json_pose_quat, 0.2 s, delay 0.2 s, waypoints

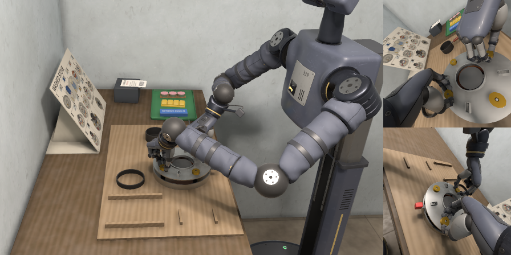R 414 -75 927, 0 0 -100, 90 44 0, 16, tips 13 31 124, 25 60 125, 6 63 125, -9 40 59, -21 40 53. L 555 -16 928, 0 0 -100, -18 98 0, 18, tips 15 -30 124, 24 -61 124, 6 -65 124, -10 -41 58, -21 -40 53. Base. Camera 798 1145 1732, -24 -84 -48, -97 24 5
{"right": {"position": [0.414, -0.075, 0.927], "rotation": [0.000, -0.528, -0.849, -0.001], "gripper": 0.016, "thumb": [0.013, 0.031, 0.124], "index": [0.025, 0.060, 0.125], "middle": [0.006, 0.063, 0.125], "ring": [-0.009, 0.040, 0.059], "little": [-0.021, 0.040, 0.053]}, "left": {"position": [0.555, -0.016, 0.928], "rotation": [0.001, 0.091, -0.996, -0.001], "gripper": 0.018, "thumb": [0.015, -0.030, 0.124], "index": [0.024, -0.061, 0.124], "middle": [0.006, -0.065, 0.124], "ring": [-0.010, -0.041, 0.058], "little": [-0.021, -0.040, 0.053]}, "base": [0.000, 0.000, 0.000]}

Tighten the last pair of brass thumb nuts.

{"right": {"position": [0.414, -0.074, 0.926], "rotation": [-0.001, -0.715, -0.699, 0.001], "gripper": 0.001, "thumb": [0.017, 0.044, 0.120], "index": [0.023, 0.054, 0.123], "middle": [0.006, 0.056, 0.123], "ring": [-0.010, 0.041, 0.057], "little": [-0.021, 0.041, 0.051]}, "left": {"position": [0.555, -0.016, 0.927], "rotation": [0.001, 0.082, -0.997, -0.001], "gripper": 0.002, "thumb": [0.018, -0.051, 0.117], "index": [0.022, -0.053, 0.122], "middle": [0.006, -0.055, 0.120], "ring": [-0.011, -0.042, 0.057], "little": [-0.021, -0.040, 0.052]}, "base": [0.000, 0.000, -0.001]}
